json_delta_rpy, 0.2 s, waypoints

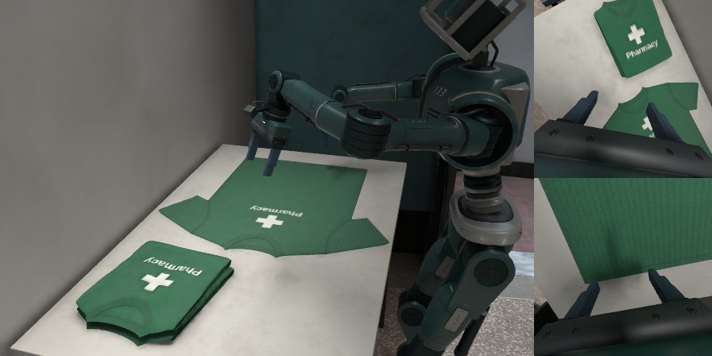R 416 -514 895, -1 0 -100, 100 -7 -1, 85. L 548 227 1126, 28 13 -95, 64 -76 9, 85. Base. Camera 256 1462 1658, 20 -89 -41, -98 -21 -1

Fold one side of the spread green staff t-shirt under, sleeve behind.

{"right": {"position": {"x": 0.0, "y": 0.0, "z": -4.0}, "rotation": {"roll": 0.0, "pitch": 0.0, "yaw": -0.1}, "grip": 0.74}, "left": {"position": {"x": -12.6, "y": -18.5, "z": -36.9}, "rotation": {"roll": -1.8, "pitch": 1.7, "yaw": 6.5}, "grip": 0.74}, "base": {"forward": -0.1, "left": -0.1, "turn_left": 0.0}}
